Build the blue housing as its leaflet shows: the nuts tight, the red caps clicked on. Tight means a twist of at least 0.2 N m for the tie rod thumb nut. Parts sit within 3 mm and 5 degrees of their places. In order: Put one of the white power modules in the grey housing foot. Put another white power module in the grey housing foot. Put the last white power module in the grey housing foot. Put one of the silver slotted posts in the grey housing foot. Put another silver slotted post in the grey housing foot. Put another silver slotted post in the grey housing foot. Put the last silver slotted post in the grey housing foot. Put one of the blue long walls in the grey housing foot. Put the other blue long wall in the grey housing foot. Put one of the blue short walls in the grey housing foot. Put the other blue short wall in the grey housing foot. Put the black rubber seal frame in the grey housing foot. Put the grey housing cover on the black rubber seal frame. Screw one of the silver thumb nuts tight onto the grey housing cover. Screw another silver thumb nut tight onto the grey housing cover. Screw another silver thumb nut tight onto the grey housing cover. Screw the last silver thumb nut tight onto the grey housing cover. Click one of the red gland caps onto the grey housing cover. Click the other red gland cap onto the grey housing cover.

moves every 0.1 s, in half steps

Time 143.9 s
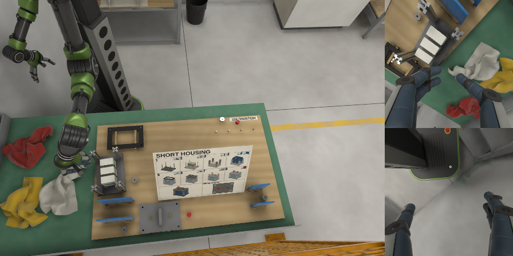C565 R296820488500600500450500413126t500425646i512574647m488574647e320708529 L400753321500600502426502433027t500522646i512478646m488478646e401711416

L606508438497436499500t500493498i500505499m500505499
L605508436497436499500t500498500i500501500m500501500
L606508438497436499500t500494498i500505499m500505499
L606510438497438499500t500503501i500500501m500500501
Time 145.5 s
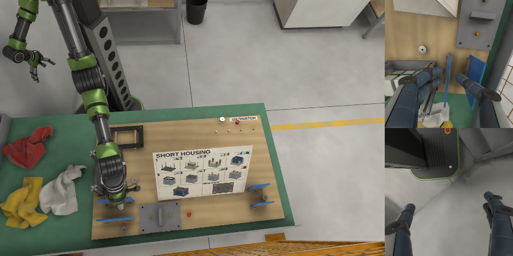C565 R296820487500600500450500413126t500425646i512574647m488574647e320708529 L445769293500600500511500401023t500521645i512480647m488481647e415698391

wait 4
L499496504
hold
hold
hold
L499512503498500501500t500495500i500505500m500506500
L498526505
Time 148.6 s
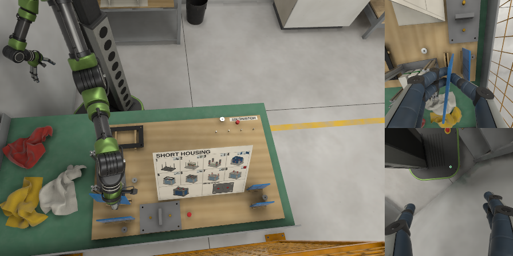C565 R296820487500600500450500413126t500425646i512574647m488574647e320708529 L444750290499600499489499401000t500509644i512492646m488492647e417696390

L487402524500564500500
L483424542502570499500
L479452556504574499500
L479470562506574498500t500474484m500525486
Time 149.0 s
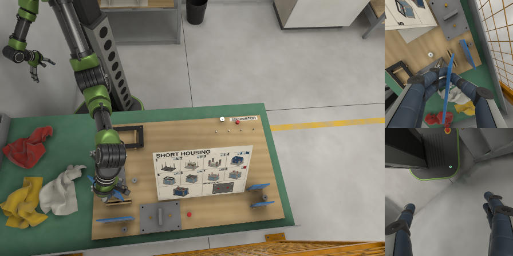C565 R296820487500600500450500413126t500425646i512574647m488574647e320708529 L441736295500600499451499413000t500509644i512492646m488492647e419696390

L479482567506574498500
L479490567506574498500
L477498569506574498500
L479504567508572497500
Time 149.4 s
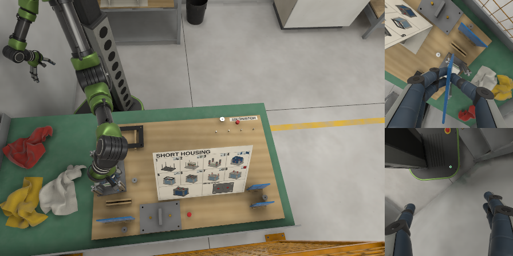C565 R296820487500600500450500413126t500425646i512574647m488574647e320708529 L438734306502600501418503442000t500509644i512492646m488492647e418698393

L480512564508564497500
L481520555508556497500
L487530541506540498500
L492536526504526499500
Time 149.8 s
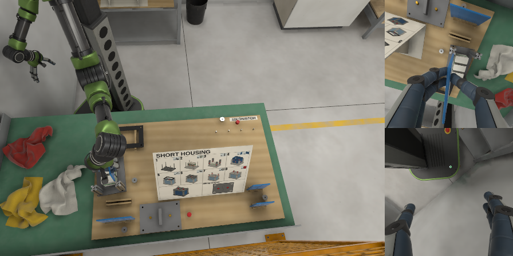C565 R296820487500600500450500413126t500425646i512574647m488574647e320708529 L435737315505600503404506474000t500509644i512492646m488492647e417700396

L497532516
L499522509503504501500
L499510504
hold
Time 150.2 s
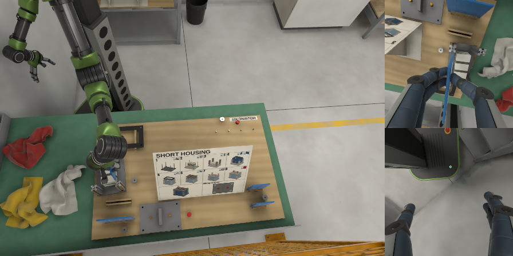C565 R296820487500600500450500413126t500425646i512574647m488574647e320708529 L434742317505600505402506479000t500509644i512492646m488492647e416701397

hold
hold
L497502503501502496500
L496508501504502492500
L496516499503502490500
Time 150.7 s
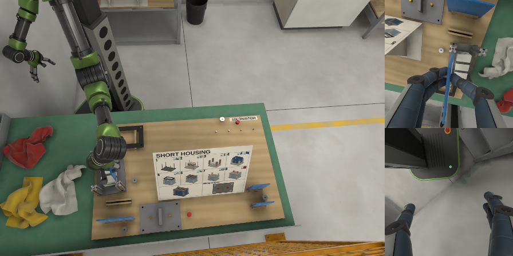C565 R296820487500600500450500413126t500425646i512574647m488574647e320708529 L434743317507600505402508480000t500509644i512492646m488492647e416701397

L497520499504500492500t500474485i500524487m500526485
L498520501501500496500
L499516503
L499510504
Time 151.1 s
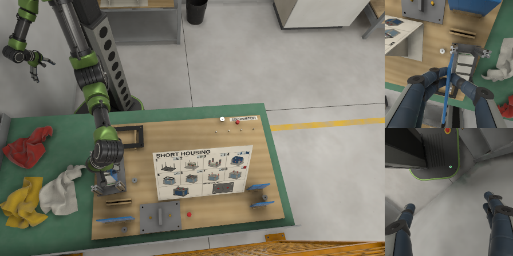C565 R296820487500600500450500413126t500425646i512574647m488574647e320708529 L434747316510599506403511480000t500509644i512492646m488492647e415701396

L499504504
hold
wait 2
L499498503
L499500503499502498500
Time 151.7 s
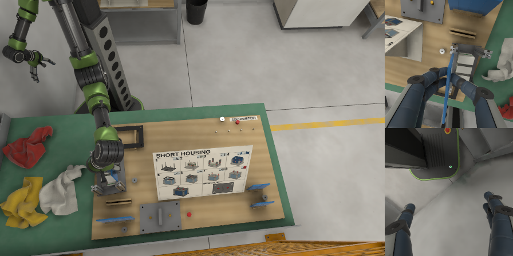C565 R296820487500600500450500413126t500425646i512574647m488574647e320708529 L434748316510599506403511480000t500509644i512492646m488492647e415701397

L499502504
L499504504
L499504504
L499504503
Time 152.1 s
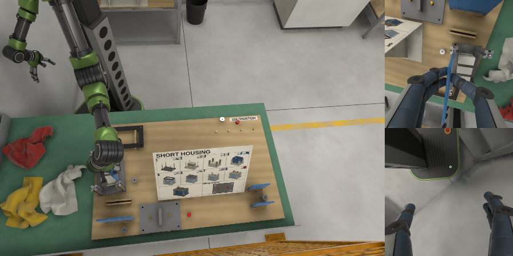C565 R296820487500600500450500413126t500425646i512574647m488574647e320708529 L434749316511599506403512481000t500509644i512492646m488492647e415702397

L499504503
L499504503
L499504504
hold
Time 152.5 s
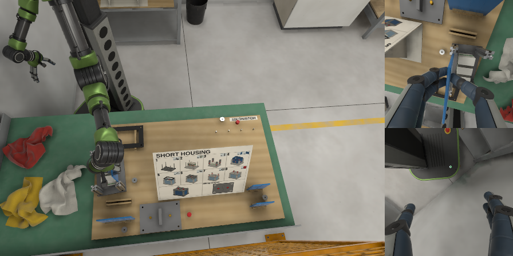C565 R296820487500600500450500413126t500425646i512574647m488574647e320708529 L434750316511599506403512481000t500509644i512492646m488492647e415702397

hold
Lt500475486
hold
L499496503
L499502503
L499514503
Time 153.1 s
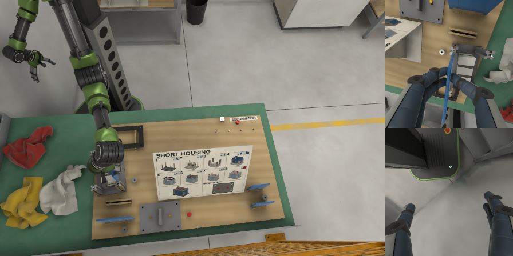C565 R296820487500600500450500413126t500425646i512574647m488574647e320708529 L434751316511599506403512481000t500509644i512492646m488492647e415702397

L499538503
L499568504
L499588504
L499598504
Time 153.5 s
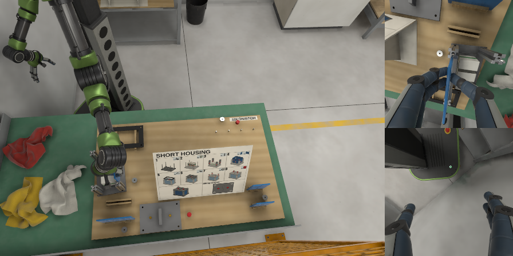C565 R296820487500600500450500413126t500425646i512574647m488574647e320708529 L434763317511599506403512481000t500509644i512492646m488492647e415702397

L499586503
L499566503
L499542503m500527484
L499524503
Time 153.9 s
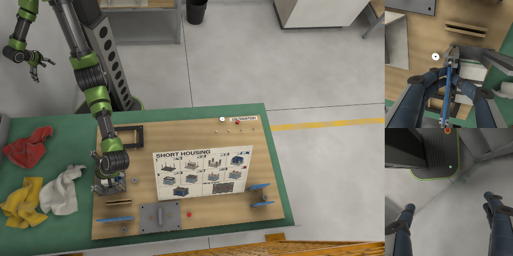C565 R296820487500600500450500413126t500425646i512574647m488574647e320708529 L434775317511599506403512481000t500509644i512493646m488492647e415701396

L499514503
L499506503
L499504504
hold
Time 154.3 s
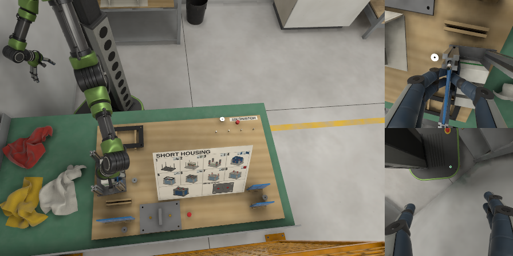C565 R296820487500600500450500413126t500425646i512574647m488574647e320708529 L434776316511599506403512481000t500509644i512492646m488492647e415701396

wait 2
Lt500487494i500513494m500514493
Lt500501500i500501500m500501500
Lt500501500i500499500m500499500
L499500503t500502500i500497500m500497500
Lt500503500i500496500m500496500
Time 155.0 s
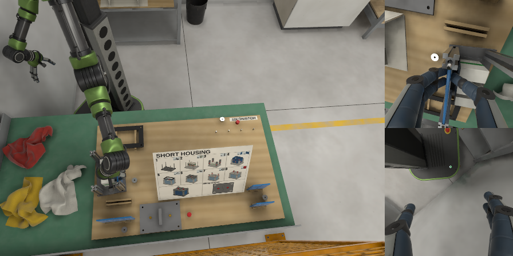C565 R296820487500600500450500413126t500425646i512574647m488574647e320708529 L434776317511599506403512481004t500511645i512490647m488490647e415701396

Lt500508500i500491499m500490499
Lt500513501i500487500m500487500
Lt500509501i500490500m500490500
hold
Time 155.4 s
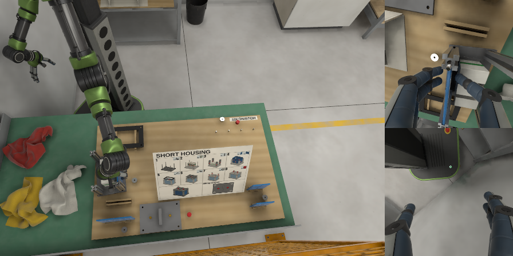C565 R296820487500600500450500413126t500425646i512574647m488574647e320708529 L434777316511599506403512481026t500522645i512479646m488479647e415701396

Lt500502500
hold
hold
L499480503
L499448503
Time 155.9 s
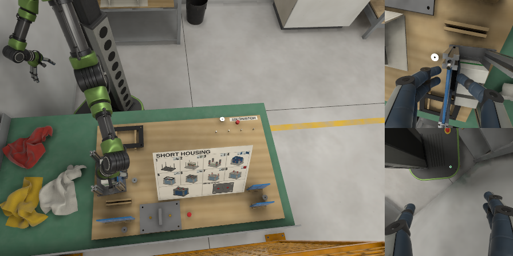C565 R296820487500600500450500413126t500425646i512574647m488574647e320708529 L434776316511599506403512481030t500524645i512477646m488477647e415701396

L501414497498496501500
L503392490496486501500
L508394474495470504500
L513412453492450507500
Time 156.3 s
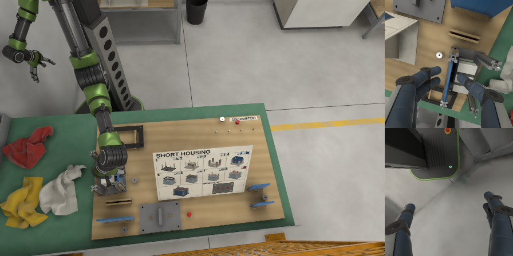C565 R296820487500600500450500413126t500425646i512574647m488574647e320708529 L435760314510599505404511473030t500524645i512477646m488477647e415702397

L518434437492436507500
L521448427491428505500
L521456427491426505500
L521456425491424503500
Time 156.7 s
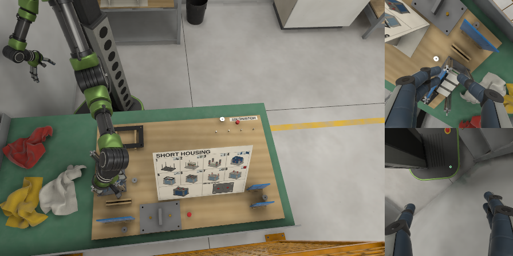C565 R296820487500600500450500413126t500425646i512574647m488574647e320708529 L439749301504600503426505433030t500524645i512477646m488477647e418698392

L521458427492424503500
L521458427494426502500
L519460428494426502500
L519462428494426502500
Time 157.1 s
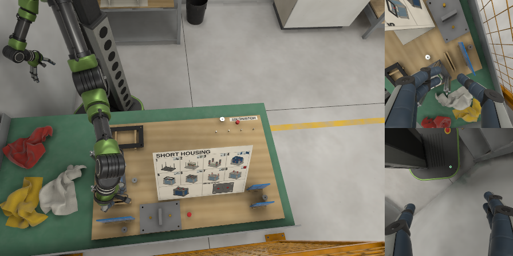C565 R296820487500600500450500413126t500425646i512574647m488574647e320708529 L442743287501600502462502407030t500524645i512477646m488477647e419692385

L518464430496430501500
L516466437496436501500
L511470447496446499500
L511474458497456499500
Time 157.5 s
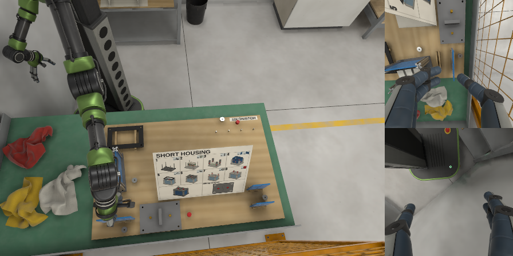C565 R296820487500600500450500413126t500425646i512574647m488574647e320708529 L445738276500600500499500400030t500524645i512477646m488477647e419685377

L507480472497470499500
L504486486498482501500
hold
hold
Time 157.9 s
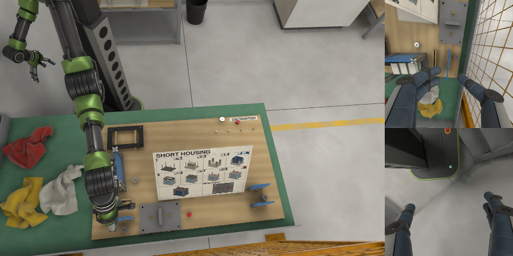C565 R296820487500600500450500413126t500425646i512574647m488574647e320708529 L446736273499600500510500400030t500524645i512477646m488477647e419681374

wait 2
R499504503 L499502503
R499514503e499516498 L499512503e499512498
R499532503e500532500 L499530503e499530498
R498548501e497548499 L499546503e499546498
